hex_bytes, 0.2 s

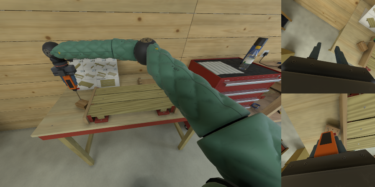R -464 354 533, 1 100 -1, 98 -1 19, 42. L -712 249 247, -26 84 48, 88 0 48, 46. Base. Head -9 39. Camera 552, 0 63 77, 100 -1 0

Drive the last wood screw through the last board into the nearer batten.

7FB80281D800800800B5F7FC8007F7800800800955800800800800800
